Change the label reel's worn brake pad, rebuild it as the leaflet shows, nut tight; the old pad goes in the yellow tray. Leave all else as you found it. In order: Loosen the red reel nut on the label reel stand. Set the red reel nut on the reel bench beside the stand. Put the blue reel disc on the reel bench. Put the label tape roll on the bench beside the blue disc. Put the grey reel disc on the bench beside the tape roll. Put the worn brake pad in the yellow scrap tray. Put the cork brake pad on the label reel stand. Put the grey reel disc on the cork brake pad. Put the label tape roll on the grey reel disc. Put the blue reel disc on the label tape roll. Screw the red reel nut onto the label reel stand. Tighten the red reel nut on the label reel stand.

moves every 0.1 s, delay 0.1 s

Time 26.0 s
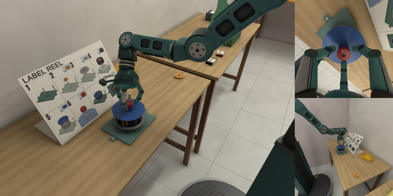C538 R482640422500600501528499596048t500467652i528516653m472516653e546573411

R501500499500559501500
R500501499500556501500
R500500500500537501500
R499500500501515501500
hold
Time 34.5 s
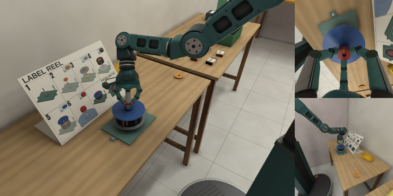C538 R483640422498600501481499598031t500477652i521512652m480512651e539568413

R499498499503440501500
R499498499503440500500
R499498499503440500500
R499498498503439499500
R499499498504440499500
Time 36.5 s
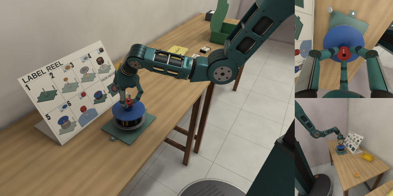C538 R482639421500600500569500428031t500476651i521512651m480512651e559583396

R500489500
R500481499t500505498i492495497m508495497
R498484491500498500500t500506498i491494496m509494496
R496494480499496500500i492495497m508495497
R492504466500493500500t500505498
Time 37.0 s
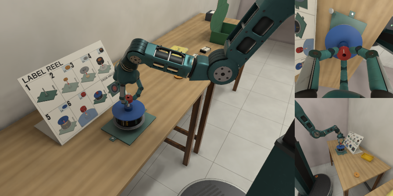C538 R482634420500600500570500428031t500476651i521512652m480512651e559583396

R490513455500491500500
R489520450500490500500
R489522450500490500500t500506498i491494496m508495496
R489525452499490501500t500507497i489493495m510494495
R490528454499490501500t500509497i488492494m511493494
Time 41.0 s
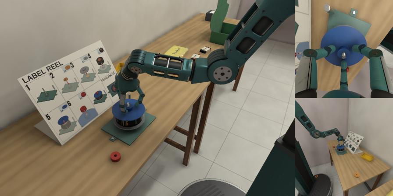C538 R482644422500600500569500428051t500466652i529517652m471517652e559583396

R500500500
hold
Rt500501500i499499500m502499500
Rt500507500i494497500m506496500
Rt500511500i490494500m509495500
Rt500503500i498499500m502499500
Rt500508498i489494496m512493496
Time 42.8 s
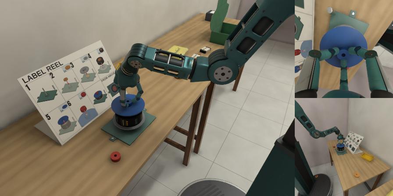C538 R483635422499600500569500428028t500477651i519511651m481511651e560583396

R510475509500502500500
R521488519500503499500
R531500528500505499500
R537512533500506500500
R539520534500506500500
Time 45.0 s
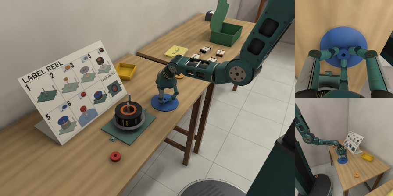C538 R524666459500600500550500414028t500477651i519511651m481511651e579588401

R500500500500501500500t500499500i501501500m499501500
R500499500t500499500i501501500m499501500
R500495500t500498499i502501499m498501499
R499489499t500495500i505503500m495503500
R494479495500499500500t500488501i511506501m488507501
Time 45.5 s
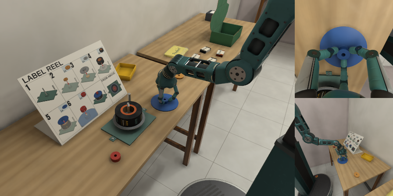C538 R524665459500600500549500413034t500474651i521512651m479512651e580588401

R488471489500498500500t500483501i515509501m484509501
R479467481500497500500t500480501i517510501m482510501
R472467475500496500500t500480501i518510501m483510501
R468470471499494500500t500481500i518510500m483510500
R466472470499494500500t500482500i517510500m483510500
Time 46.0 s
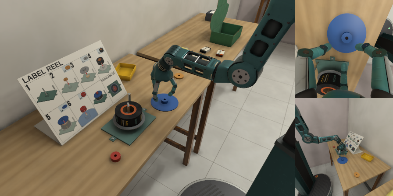C538 R517651452499600501553501415078t500451652i540523653m459523653e580588399

R464475469499494500500t500482500i517510500m483510500
R464477468500494500500t500485500i515508500m485509500
R463480467500494500500
R463483467499494500500
R463487467499494500500
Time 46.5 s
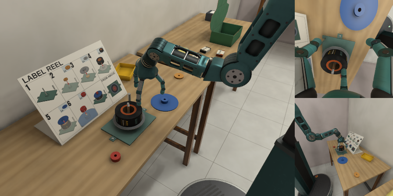C538 R497638435500600501562501422132t500425652i564537653m435537653e568586398

R464492468499494500500
R472502475500495500500
R482511484500497500500
R492523492
R497531498
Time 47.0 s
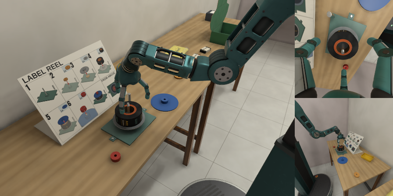C538 R483637422500600501568500427134t500425652i565537653m435538653e560583396

R500534501
R500530501
R500522500
R500513500
R500506500
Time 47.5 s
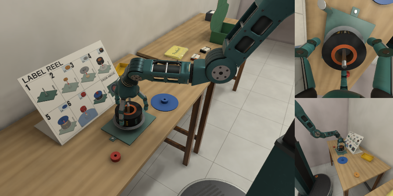C538 R482652422500600500568500427134t500425652i565538653m435538653e558582396

R501502500
R501500500500499500500
hold
hold
Rt500504500i499499499m501500499
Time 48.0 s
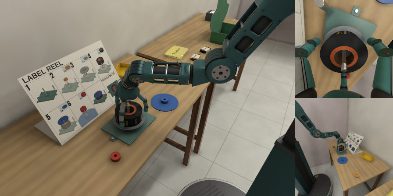C538 R482653422500600500569500428134t500425652i565538653m435538653e558582396

Rt500509500i494497499m506497499
Rt500513500i490494500m509495500
Ri489494500m510494500
Rt500506500i489494500m511494500
Rt500497500i499500500m504498500
Rt500501501i489493501m510494501
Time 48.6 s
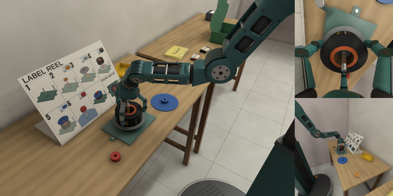C538 R482654422500600500569500428111t500436652i555532652m444532652e558582396

Rt500513501i475486499m523487499
R500499500t500524500i463479494m536479495
R500489500i464479494
R500476500
R500460500
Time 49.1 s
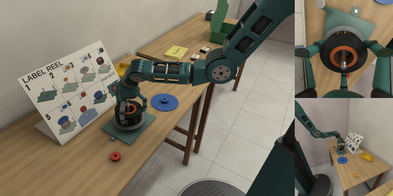C538 R482651422500600500569500428108t500437653i554531652m446531653e558583396

R500451500
R500451500
R501459501
R508473508500502500500
R517487517500503500500
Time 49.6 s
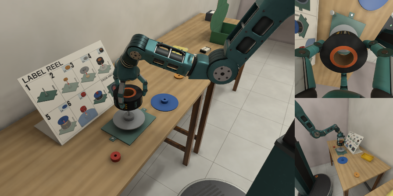C538 R483629422499600500569501428108t500437653i554531652m446531653e559583396

R530500527500505499500
R539506534499506499500
R543511538499507500500
R544515539500507500500
R543519538501507500500
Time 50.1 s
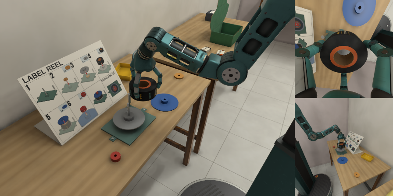C538 R500631438500600499561500421108t500437653i554531652m446531653e569586399

R542522537501507500500
R540526536501507500500
R538531533500506499500
R530535526500505499500
R520537518501503500500
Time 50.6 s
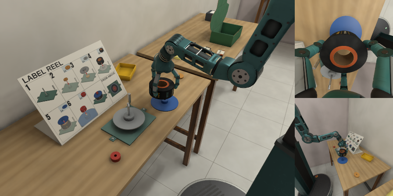C538 R521644456500600499552499414108t500437653i554531652m446531653e580588399

R510528510
R504515503
R500504500i464480494m535481495
R500501499i464481494m535481495
Ri464481494m535481495
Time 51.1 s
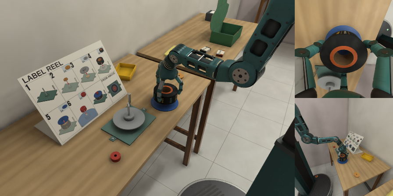C538 R525654459500600500550500414108t500437653i554531652m446531653e582589399

Ri463481494m535481495
R499501500i463481494m535481495
R499508500i463481494m535481495
R498516500i463481494m535481495
R499517500i463481494m535481495
R499513500i463481494m535481495
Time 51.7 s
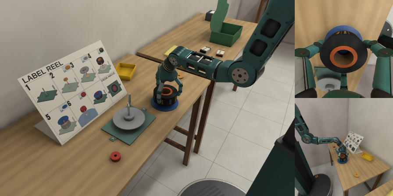C538 R524658459500600500550500414108t500437653i554531652m446531653e581588400

R500507500i463481494m535481495
Ri463481494m535481495
Ri463481494m536481495
Ri463481494m536481495
R500500500t500517500i470485497m529485497
R500500500500501500500t500507500i488494500m511494500
Rt500499500i501500500m499500500
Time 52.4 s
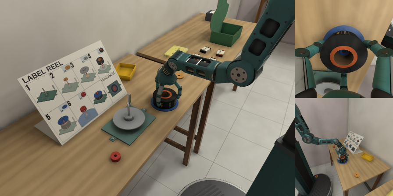C538 R524662459500600500550500414108t500437653i554531652m446531653e580588400

R500499500t500499500
R500497500500501500500t500498500i501501500m499501500
R500485500t500498500i501501500m499501500
R500473500t500495500i504502500m496502500
R500477500t500492499i508505500m492505500
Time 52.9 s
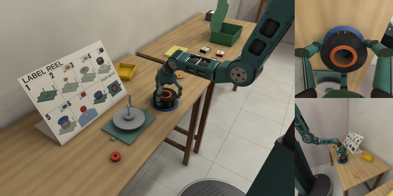C538 R524659459500600500549500413114t500435653i556533652m444533653e580588400

Ri506504500m494504500
hold
Rt500499500
R500500500
hold
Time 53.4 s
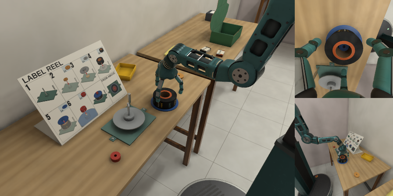C538 R524654459500600500549501413129t500427652i563536652m437536653e581588400

R500499500t500508500i496497500m504498500
R500498500t500513500i491495500m509495500
R496492497500499500500i490494500m510494500
R489483490499498500500t500507500i490494500m510494500
R479475482500497500500t500503500i489494500m510494500
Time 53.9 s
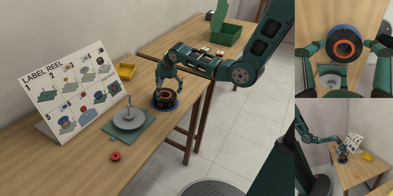C538 R522650458500600500550500413106t500439653i553531652m447531653e581588399

R469473473500495500500t500503500i489494500m510494500
R463474466500493500500t500505500i490494500m510494500
R459477463499493500500t500507500i490494500m510494500
R458481463499493500500t500508500i490494500m510494500
R457484462499493500500t500508500i496498500m504497500
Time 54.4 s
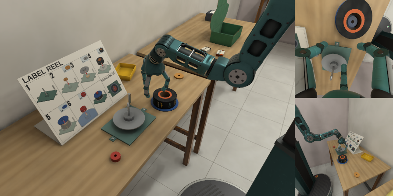C538 R506639443500600500558500418082t500446653i540523652m460523653e576588399

R457487461499493500500t500511500i496498500m504497500
R457492461499492500500t500508500i499500500m501500500
R462499466500493500500t500505499i490494498m510494498
R472509474500495500500t500501500i499499500m502499500
R484521485t500503499i497498499m503498499
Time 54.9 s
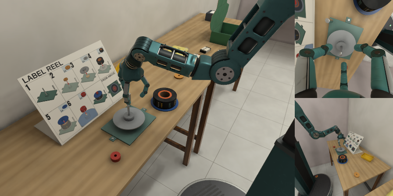C538 R485635425501600500568500426062t500457652i532519652m468519652e562584397

R494534494t500513498i489494497m511493497
R499541499t500503500i502501500m498501500
R500542500i504502501
R500535500500499501500
R500523500
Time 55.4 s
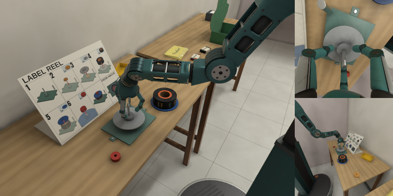C538 R482655422501600500569499427060t500461652i533519652m468519652e557582397

R500512500
hold
R501501500
hold
hold
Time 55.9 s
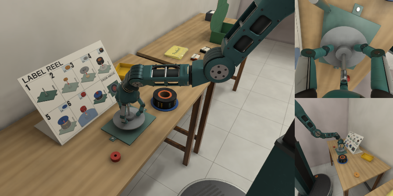C538 R482658422500600500569500428062t500461652i534520652m466519652e557582397

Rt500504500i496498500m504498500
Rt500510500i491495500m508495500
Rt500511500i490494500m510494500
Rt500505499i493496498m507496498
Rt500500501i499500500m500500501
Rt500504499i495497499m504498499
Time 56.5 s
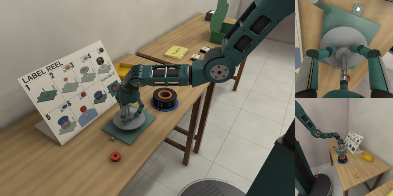C538 R482658422500600500569500428043t500470652i526515652m475515652e557582397

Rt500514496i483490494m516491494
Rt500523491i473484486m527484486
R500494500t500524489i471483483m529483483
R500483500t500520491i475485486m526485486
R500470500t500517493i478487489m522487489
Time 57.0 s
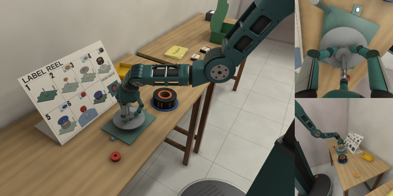C538 R482656422500600500569500428039t500473652i524514652m476514652e557582397

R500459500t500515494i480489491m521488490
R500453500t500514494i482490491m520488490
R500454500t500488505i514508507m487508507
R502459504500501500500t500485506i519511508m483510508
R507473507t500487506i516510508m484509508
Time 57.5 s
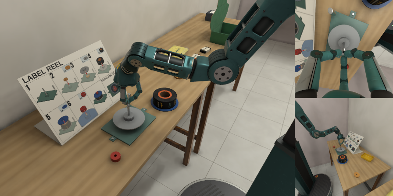C538 R482635422499600500569501428017t500481649i513508648m487508648e560583396

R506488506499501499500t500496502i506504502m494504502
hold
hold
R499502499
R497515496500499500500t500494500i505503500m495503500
